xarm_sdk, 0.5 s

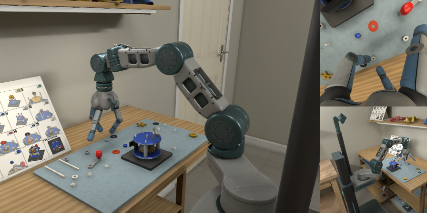R 649 -62 64, 0 0 -100, 94 35 0, 27, tips 0 -23 158, 124 0 138, 0 23 158, -124 0 138. Base. Camera -105 641 507, 55 -77 -32, -81 -58 2
arm.set_servo_cartesian([649.3, -62.0, 63.7, 180.0, 0.0, 110.3])
arm.set_gripper_position(143)
arm.move_thumb(0.0, -22.8, 157.7)
arm.move_index(123.9, 0.0, 138.2)
arm.move_middle(0.0, 23.2, 157.9)
arm.move_ring(-124.0, 0.0, 138.2)
base.move(0.0, 0.0, 0.0)

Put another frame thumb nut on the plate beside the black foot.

arm.set_servo_cartesian([648.6, -61.6, 57.0, 179.7, 0.2, 110.2])
arm.move_thumb(0.0, -22.9, 157.6)
arm.move_index(124.1, 0.0, 138.5)
arm.move_middle(0.0, 23.2, 157.8)
arm.move_ring(-124.5, 0.0, 138.2)
